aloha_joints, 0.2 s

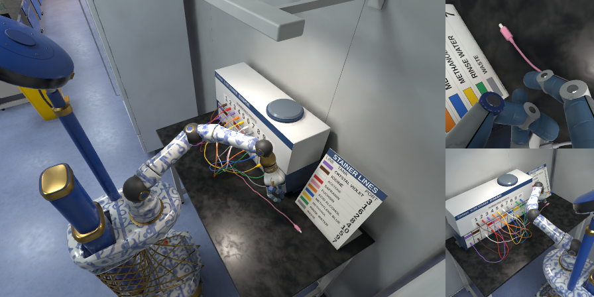R joints -20 69 -88 78 -119 -64 13, 604 -298 968, 14 -47 -87, -31 81 -49, 21, tips 0 28 102, 12 7 147, -12 7 146. Torso joints 481. Base. Camera 114 -739 1892, 31 64 -70, 88 -47 -3
[-0.351, 1.204, -1.534, 1.360, -2.082, -1.123, 0.232, 0.15, 0.000, 0.028, 0.102, 0.012, 0.007, 0.147, -0.012, 0.007, 0.146, 0.481, 0.000, 0.000, 0.000]

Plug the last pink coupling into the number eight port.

[-0.207, 1.291, -1.508, 1.183, -2.061, -1.139, 0.417, 0.15, 0.000, 0.028, 0.102, 0.012, 0.007, 0.147, -0.012, 0.007, 0.146, 0.481, 0.000, 0.000, 0.000]
